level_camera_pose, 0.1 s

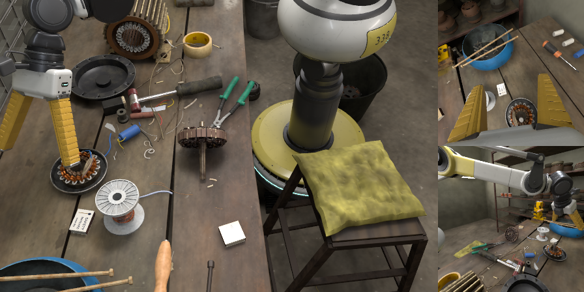R -335 599 483, -18 80 -58, -95 1 30, 111. Camera 1526, -1 76 65, 100 1 0
R416650371482580442405501530111

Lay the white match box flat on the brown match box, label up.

R414650369481579442405500530111
